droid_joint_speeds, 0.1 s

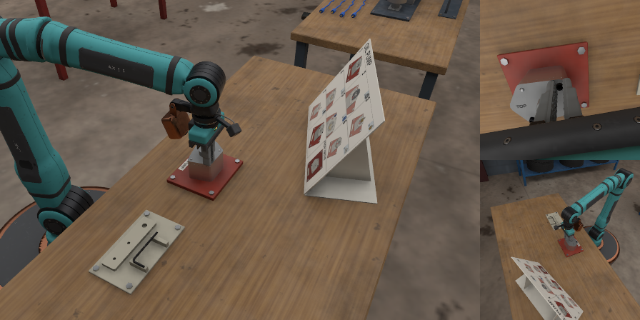R joints -25 -10 111 0 79 -168, 505 209 89, 0 0 -100, 22 -97 0, 10. Camera 1056 -419 815, -44 61 -66, 81 59 1

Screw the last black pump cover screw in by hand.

[0.00, 0.00, 0.00, 0.00, 0.00, 0.00, 1.00]
